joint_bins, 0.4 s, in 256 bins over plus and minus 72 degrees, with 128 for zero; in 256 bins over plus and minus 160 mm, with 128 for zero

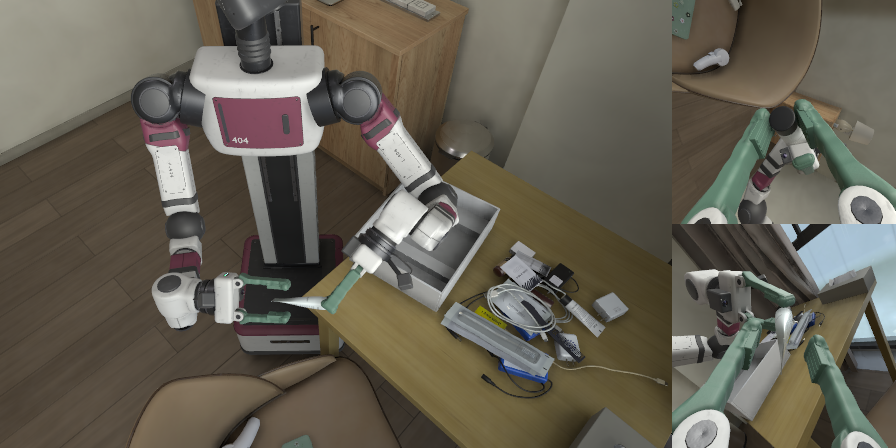R joints 30 -2 74 -90 74 150, 482 58 204, 11 99 5, 67 -3 -74, 46. L joints 26 41 111 -109 73 -84, 489 152 211, 58 -62 -53, 62 -9 78, 22. Torso joints 666. Camera 910 155 983, -62 1 -79, 1 100 0

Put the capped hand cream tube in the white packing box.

125 137 133 136 131 130 117 124 141 125 144 129 120 31 128
